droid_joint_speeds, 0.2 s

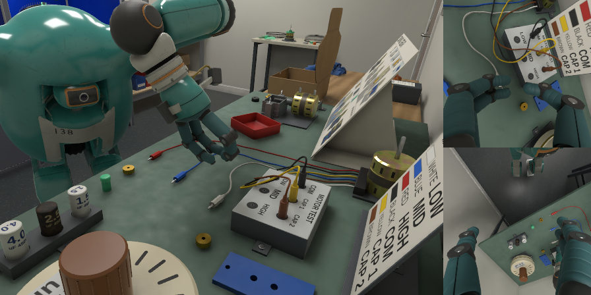R joints 160 63 -71 96 136 -115 -8, 355 -110 333, 0 0 -100, 0 100 0, 126, tips 0 -75 146, 12 74 147, -12 74 147. L joints 135 41 -93 72 -100 98 63, 661 138 97, 33 44 -83, 93 3 38, 18, tips 0 18 129, 12 -17 131, -12 -17 130. Torso joints 347. Base. Camera 1033 -115 338, -75 50 -44, 53 84 5

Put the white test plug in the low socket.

[0.00, 0.00, 0.00, 0.00, 0.00, 0.00, 0.00, 0.00, 0.000, 0.000, 0.000, 0.000, 0.000, 0.000, 0.000, 0.000, 0.000, -0.13, 0.29, 0.27, 0.12, 0.28, -0.17, 0.36, 0.86, 0.000, 0.000, 0.000, 0.000, 0.000, 0.000, 0.000, 0.000, 0.000, 0.000, 0.000, 0.000, 0.00]
